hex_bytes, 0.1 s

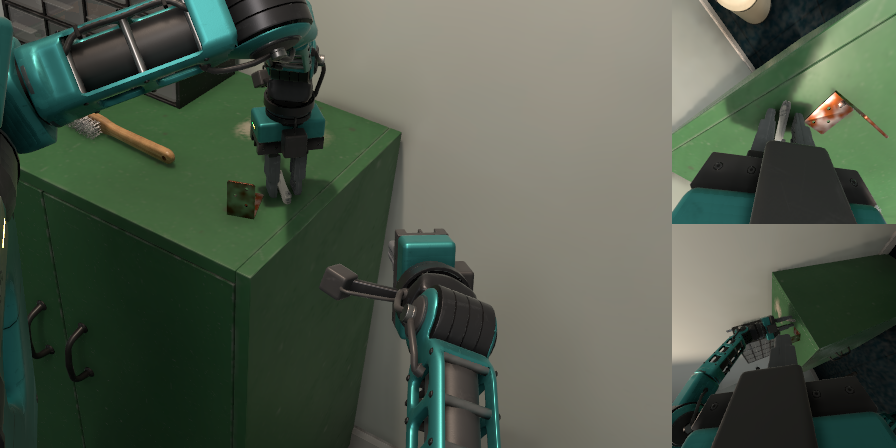R 122 557 662, -7 39 92, 7 92 -38, 0. L -14 707 977, 0 100 0, -95 0 -30, 26. Camera 723, 6 62 78, 100 -9 0

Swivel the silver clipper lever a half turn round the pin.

800800800800800800FEC800800808800800800B92
